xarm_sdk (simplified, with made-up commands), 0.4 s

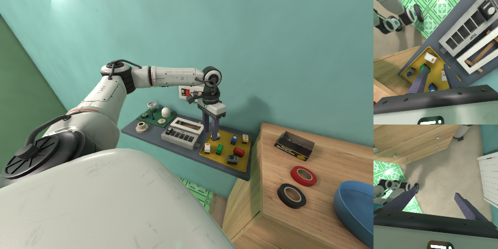R 307 -523 1064, 0 0 -100, 0 -100 0, 128. L 469 350 950, 5 -10 -99, 16 98 -9, 52. Base. Head 53 38. Camera 122 69 1343, 47 63 -61, 80 -60 0
right.set_servo_cartesian([307.2, -523.0, 1063.7, 179.9, 0.0, 0.0])
right.set_gripper_position(850)
left.set_servo_cartesian([469.4, 350.4, 949.9, -174.9, 3.7, 171.0])
left.set_gripper_position(347)
base.move(0.0, 0.0, 0.0)
head.move(53.2, 37.9)

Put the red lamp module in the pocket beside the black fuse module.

right.set_servo_cartesian([307.3, -523.0, 1063.8, 180.0, 0.0, 0.0])
left.set_servo_cartesian([525.3, 258.3, 947.0, -178.6, 0.2, 196.1])
base.move(-0.1, 0.0, 0.0)
head.move(53.1, 38.0)
